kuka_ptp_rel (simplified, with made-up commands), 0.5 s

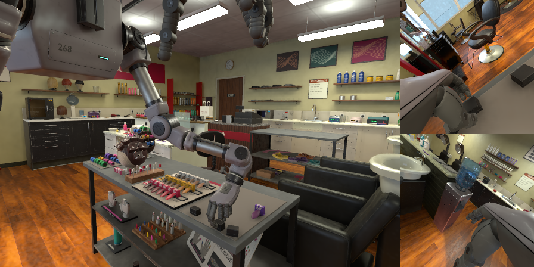R joints 39 21 114 -151 109 -166, 541 -209 504, 6 12 -99, 100 3 7, 96, tips 15 -12 123, 26 105 124, 5 106 125, -16 106 122, -40 102 103. L joints 19 5 60 38 -95 -116, 415 227 35, 0 0 -100, 37 93 0, 35, tips 15 -21 124, 23 -71 125, 5 -73 125, -11 -40 66, -27 -38 59. Torso joints 603. Base. Camera 639 -451 431, -40 91 -13, 91 41 1

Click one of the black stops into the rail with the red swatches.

L: PTP_REL {A1 0.55, A2 0.01, A3 -1.90, A4 0.03, A5 1.03, A6 -1.13}
L: GRIP(21.5)
L: SET_thumb({thumb_x 0.1, thumb_y -5.3, thumb_z 0.1})
L: SET_index({index_x 0.3, index_y 4.7, index_z 0.2})
L: SET_middle({middle_x 0.0, middle_y 5.9, middle_z 0.0})
